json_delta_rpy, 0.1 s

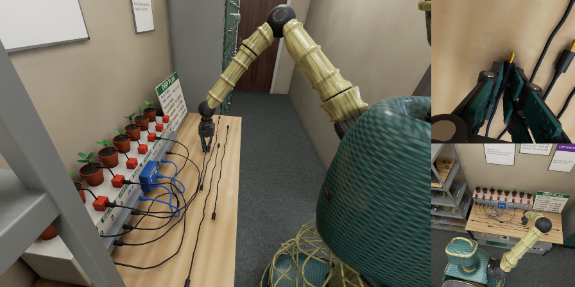R 675 -395 22, -1 0 -100, -100 -6 0, 13. Base. Camera 488 494 652, 13 -82 -55, -98 -17 3

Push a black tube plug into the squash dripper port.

{"arm": {"position": {"x": -0.1, "y": 0.3, "z": 17.3}, "grip": 0.00}}
